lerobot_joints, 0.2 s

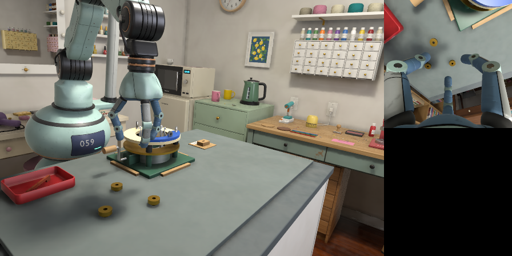R joints 16 39 72 2 64 -49, 580 -160 152, 0 1 -100, 85 53 0, 64, tips 0 -47 147, 32 19 147, -30 18 147. Torso joints 310. Base. Camera 1036 -553 334, -59 76 -25, 78 63 7
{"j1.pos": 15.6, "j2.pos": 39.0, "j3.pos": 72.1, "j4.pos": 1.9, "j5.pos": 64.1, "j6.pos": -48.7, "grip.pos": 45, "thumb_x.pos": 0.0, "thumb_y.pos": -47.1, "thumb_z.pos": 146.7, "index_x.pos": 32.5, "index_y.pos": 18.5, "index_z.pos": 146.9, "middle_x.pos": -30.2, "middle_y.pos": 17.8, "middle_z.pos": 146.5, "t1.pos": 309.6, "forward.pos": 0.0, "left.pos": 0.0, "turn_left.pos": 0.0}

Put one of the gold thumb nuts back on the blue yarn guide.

{"j1.pos": 19.2, "j2.pos": 44.1, "j3.pos": 65.4, "j4.pos": 1.9, "j5.pos": 65.3, "j6.pos": -55.1, "grip.pos": 31, "thumb_x.pos": 0.0, "thumb_y.pos": -35.0, "thumb_z.pos": 146.7, "index_x.pos": 24.8, "index_y.pos": 14.4, "index_z.pos": 146.9, "middle_x.pos": -23.3, "middle_y.pos": 13.6, "middle_z.pos": 146.5, "t1.pos": 309.6, "forward.pos": -0.1, "left.pos": -0.1, "turn_left.pos": 0.0}
